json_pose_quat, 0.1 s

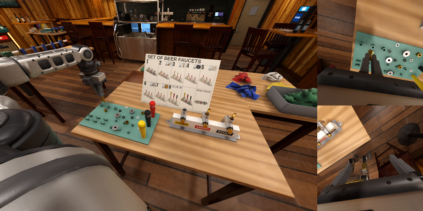R 377 -281 311, 0 0 -100, 0 -100 0, 110. L 320 580 118, 0 0 -100, 32 -95 0, 8. Base. Head 34 42. Camera 109 47 461, 61 42 -67, 57 -82 0
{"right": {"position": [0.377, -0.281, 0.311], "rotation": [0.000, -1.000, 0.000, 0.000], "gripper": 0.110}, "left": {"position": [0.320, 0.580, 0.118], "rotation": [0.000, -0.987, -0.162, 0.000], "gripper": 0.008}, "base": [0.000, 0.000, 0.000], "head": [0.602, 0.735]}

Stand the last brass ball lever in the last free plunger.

{"left": {"position": [0.330, 0.532, 0.133], "rotation": [0.000, -0.986, -0.166, 0.000], "gripper": 0.000}, "head": [0.600, 0.733]}
